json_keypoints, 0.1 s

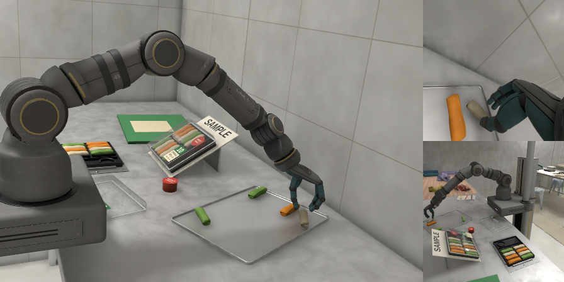R 671 -49 48, 5 -4 -100, 85 -53 6, 24, tips 11 17 104, 18 54 105, 3 53 105. Base. Camera 13 -848 510, 41 86 -30, 91 -41 9
{"arm": {"points": [664.9, -44.6, 167.5, 652.4, -37.4, 46.4, 689.5, -60.6, 49.1], "thumb": [11.3, 16.8, 104.3], "index": [17.9, 53.5, 105.1], "middle": [3.4, 53.1, 105.2]}, "base": [0.0, 0.0, 0.000]}

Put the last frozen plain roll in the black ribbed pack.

{"arm": {"points": [665.2, -44.7, 164.8, 653.6, -37.7, 43.5, 690.9, -60.9, 46.6], "thumb": [11.0, 16.1, 104.3], "index": [17.9, 53.7, 105.1], "middle": [3.4, 53.6, 105.3]}, "base": [-0.1, 0.0, 0.000]}
